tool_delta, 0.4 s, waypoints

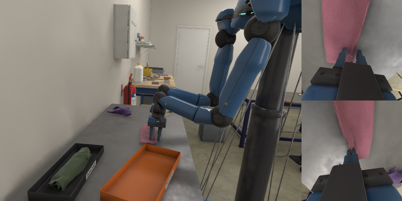R 44 440 1146, -21 98 0, -98 -21 1, 3. L 46 455 968, -7 100 0, 100 7 4, 34. Base. Camera 469, 1 24 97, 100 -5 0

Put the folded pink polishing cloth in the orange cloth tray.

R500501500500500500499 L500497504500500500492 B500500500
